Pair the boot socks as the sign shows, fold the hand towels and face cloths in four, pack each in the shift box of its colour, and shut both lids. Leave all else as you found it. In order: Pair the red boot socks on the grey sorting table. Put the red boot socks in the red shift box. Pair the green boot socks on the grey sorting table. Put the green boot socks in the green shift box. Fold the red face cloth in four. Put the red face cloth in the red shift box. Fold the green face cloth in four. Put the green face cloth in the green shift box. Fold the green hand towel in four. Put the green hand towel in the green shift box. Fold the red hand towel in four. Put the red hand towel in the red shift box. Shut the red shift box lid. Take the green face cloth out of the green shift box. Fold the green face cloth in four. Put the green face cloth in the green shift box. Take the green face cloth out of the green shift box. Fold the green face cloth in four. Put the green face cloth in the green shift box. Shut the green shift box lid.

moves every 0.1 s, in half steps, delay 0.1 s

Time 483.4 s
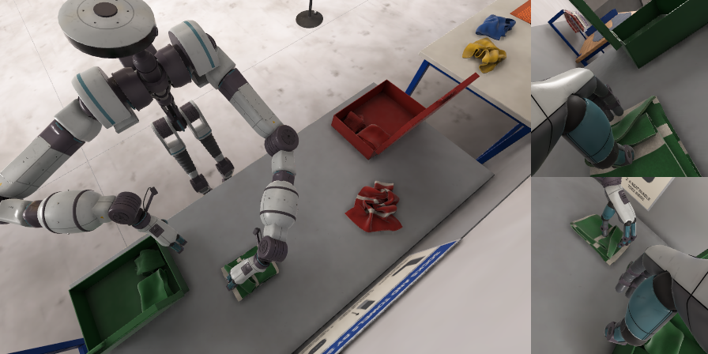C565 R389748306492599507574511434056t521520654i530596655m506596654e257683318 L451780269483598488579521558056t521480653i530404655m506404654e496727398

L472500480
L474500480
L472500480
L472500480
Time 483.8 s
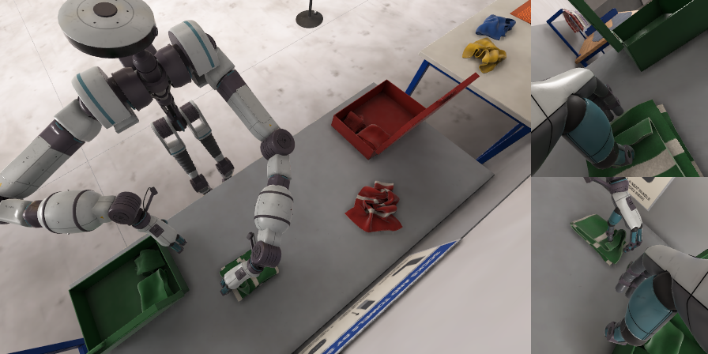C565 R389748306492599507574511434056t521520654i530596655m506596654e257683318 L444780264483598488579521558056t521480653i530404655m506404654e492726393

L474498480t500499499
L472496480
L472494480e485490480
L474494480e486488480
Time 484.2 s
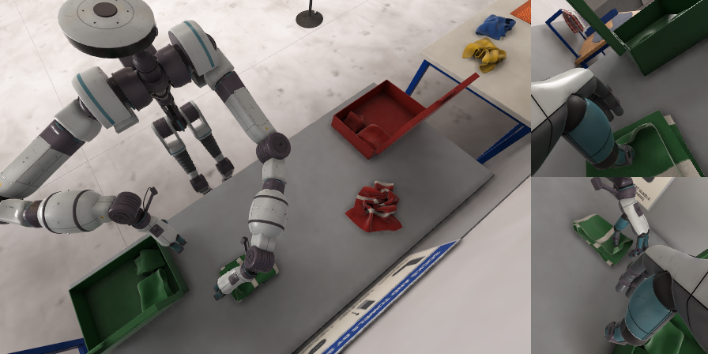C565 R389748306492599507574511434056t521520654i530596655m506596654e257683318 L439779261483598488579521558055t522479653i530404655m506404654e488725389

L474492480
L474492482
L476486485t500501501
L481478487
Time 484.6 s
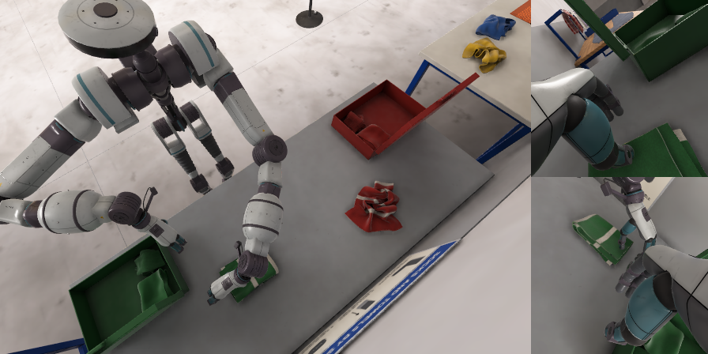C565 R389748306492599507574511434056t521520654i530596655m506596654e257683318 L434778257483598488579521558055t522479653i530404655m506404654e484723385

L489472491
L493470493
L495470495
L496474497
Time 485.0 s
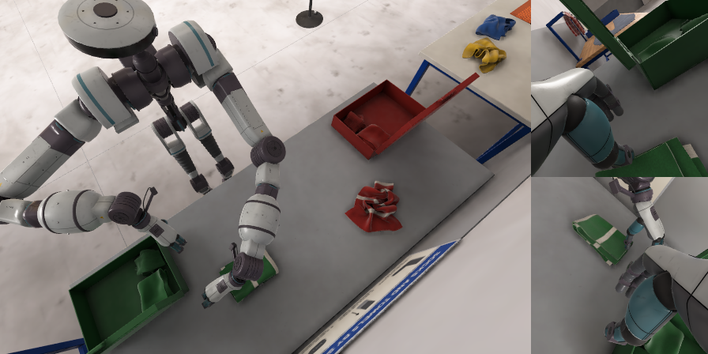C565 R389748306492599507574511434056t521520654i530596655m506596654e257683318 L431772255483598488579521558056t521480653i530404655m506404654e484721383

L498480500
L500488500
L500494500
hold
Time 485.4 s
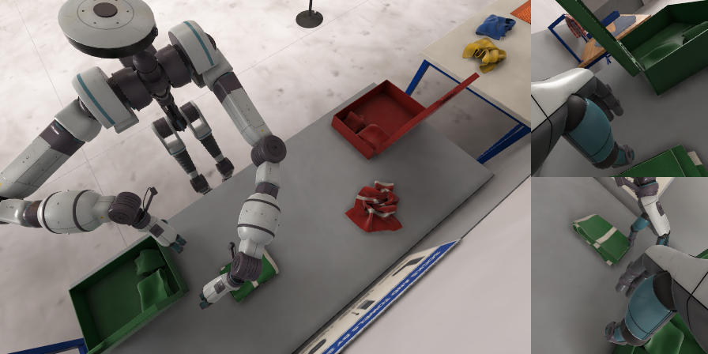C565 R389748306492599507574511434056t521520654i530596655m506596654e257683318 L431768254483598488579521558056t521480654i530404655m506404654e484720383

hold
hold
L511490508t500497500i500502500m500503500
L522480515t500494499i500503500m500501500
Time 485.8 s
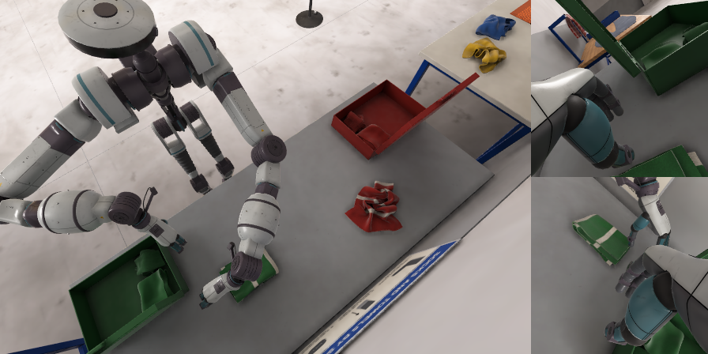C565 R388748306492599507574511434056t521520654i530596655m506596654e257683318 L431767255483598488579521558055t521480654i530405655m506404654e485720383

L537470523t500498500i500501500e538486521
L545466528t500497500i500502500m500501500
L550466531t500501500i500501500
L550474535
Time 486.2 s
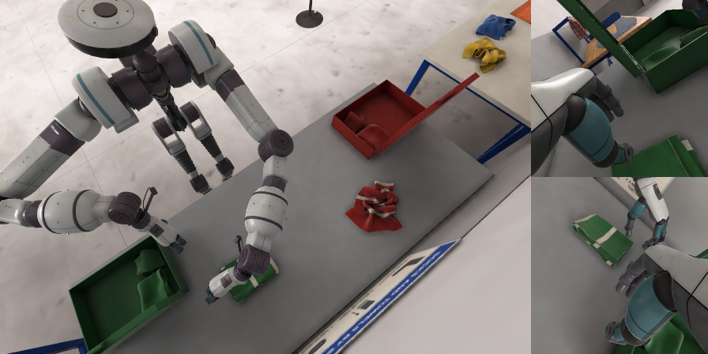C565 R389748306492599507574511434056t521520654i530596655m506596654e257683318 L440760261484598487579521558049t522476653i530407655m506406654e494717389

L554480535
L556486538i500499500
L555494540500500502500e539498541
L555500540e537500543
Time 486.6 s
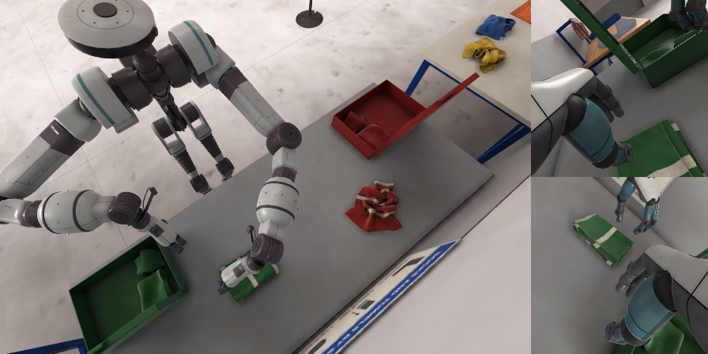C565 R389748306492599507574511434056t521520654i530596655m506596654e257683318 L452757269483598487579521558050t521477653i530407655m506407654e502717398

L558502538500500502500e533504541
L555506540e531510542
L556508538500500502500e529508542
L554508537
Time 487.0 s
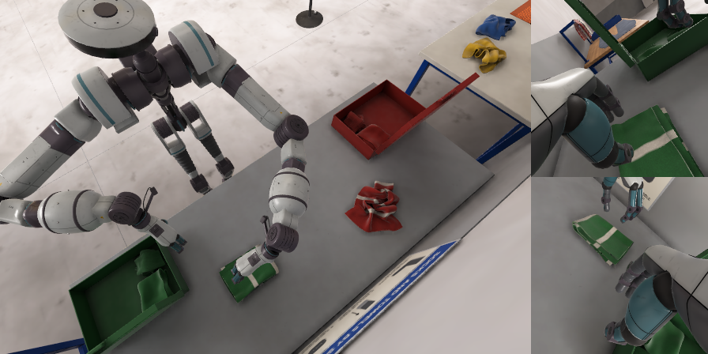C565 R389748306492599507574511434056t521520654i530596655m506596654e257683318 L464758277482597486578523558050t521477653i530407655m506407654e509719407

L550510535500502502500
L542514532500502502500
L531512522500500502500
L520508515
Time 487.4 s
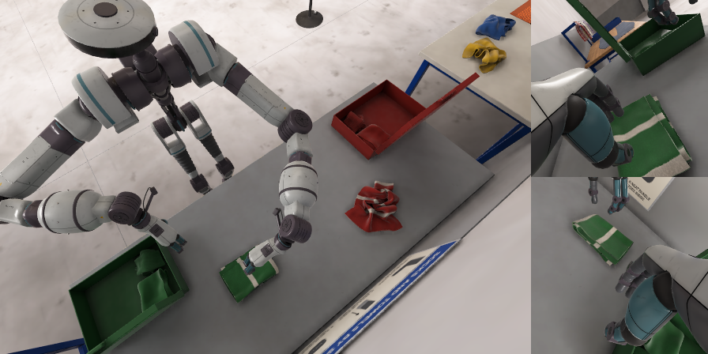C565 R389748306492599507574511434056t521520654i530596655m506596654e257683318 L473761284481597485578524557050t521477653i530407655m506407654e513721414

L509504507
hold
hold
L504508503
L507516505498500502500
